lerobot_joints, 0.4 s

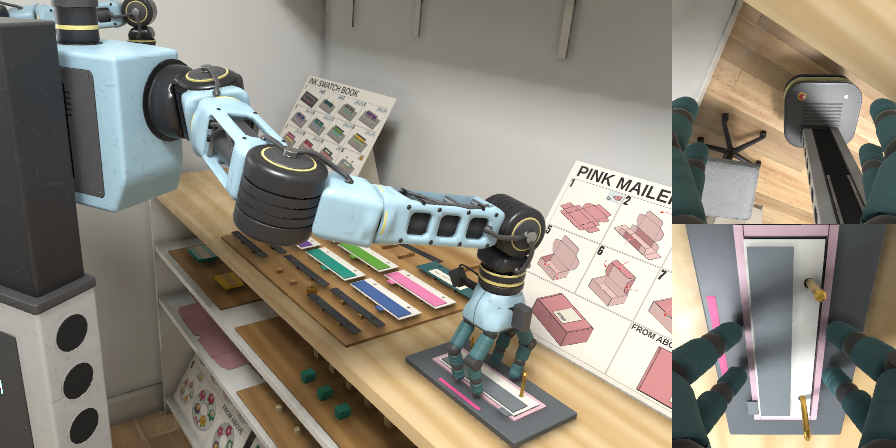R joints 103 134 -110 91 81 -80 -10, 118 -666 32, 0 0 -100, 87 -50 0, 56, tips 19 -36 131, 19 36 131, -19 37 131, -19 -37 131. L joints 109 59 -93 115 -76 98 -34, 416 222 237, 0 0 -100, 0 -100 0, 112, tips 19 66 131, 19 -66 131, -19 -66 131, -19 66 131. Torso joints 671. Base. Camera -656 -808 538, 83 42 -36, 46 -89 4
{"right_j1.pos": 102.6, "right_j2.pos": 133.6, "right_j3.pos": -109.9, "right_j4.pos": 91.2, "right_j5.pos": 81.2, "right_j6.pos": -79.6, "right_j7.pos": -10.1, "right_grip.pos": 50, "right_thumb_x.pos": 18.6, "right_thumb_y.pos": -35.9, "right_thumb_z.pos": 131.4, "right_index_x.pos": 18.6, "right_index_y.pos": 36.2, "right_index_z.pos": 131.2, "right_middle_x.pos": -18.6, "right_middle_y.pos": 36.7, "right_middle_z.pos": 131.0, "right_ring_x.pos": -18.6, "right_ring_y.pos": -36.5, "right_ring_z.pos": 131.3, "left_j1.pos": 108.5, "left_j2.pos": 59.5, "left_j3.pos": -92.9, "left_j4.pos": 115.1, "left_j5.pos": -75.8, "left_j6.pos": 97.8, "left_j7.pos": -33.6, "left_grip.pos": 100, "left_thumb_x.pos": 18.6, "left_thumb_y.pos": 66.1, "left_thumb_z.pos": 131.0, "left_index_x.pos": 18.6, "left_index_y.pos": -66.1, "left_index_z.pos": 131.0, "left_middle_x.pos": -18.6, "left_middle_y.pos": -66.1, "left_middle_z.pos": 131.0, "left_ring_x.pos": -18.6, "left_ring_y.pos": 66.1, "left_ring_z.pos": 131.0, "t1.pos": 671.2, "forward.pos": 0.0, "left.pos": 0.0, "turn_left.pos": 0.0}

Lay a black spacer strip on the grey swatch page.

{"right_j1.pos": 98.5, "right_j2.pos": 133.2, "right_j3.pos": -97.1, "right_j4.pos": 97.5, "right_j5.pos": 84.3, "right_j6.pos": -89.9, "right_j7.pos": -5.3, "right_grip.pos": 24, "right_thumb_x.pos": 18.6, "right_thumb_y.pos": -21.0, "right_thumb_z.pos": 131.4, "right_index_x.pos": 18.6, "right_index_y.pos": 22.0, "right_index_z.pos": 131.3, "right_middle_x.pos": -18.6, "right_middle_y.pos": 23.6, "right_middle_z.pos": 131.1, "right_ring_x.pos": -18.6, "right_ring_y.pos": -22.5, "right_ring_z.pos": 131.4, "left_j1.pos": 108.5, "left_j2.pos": 59.5, "left_j3.pos": -93.0, "left_j4.pos": 115.1, "left_j5.pos": -75.9, "left_j6.pos": 97.7, "left_j7.pos": -33.6, "left_grip.pos": 100, "left_thumb_x.pos": 18.6, "left_thumb_y.pos": 66.1, "left_thumb_z.pos": 131.0, "left_index_x.pos": 18.6, "left_index_y.pos": -66.1, "left_index_z.pos": 131.0, "left_middle_x.pos": -18.6, "left_middle_y.pos": -66.1, "left_middle_z.pos": 131.0, "left_ring_x.pos": -18.6, "left_ring_y.pos": 66.1, "left_ring_z.pos": 131.0, "t1.pos": 671.6, "forward.pos": 0.0, "left.pos": 0.2, "turn_left.pos": 0.0}
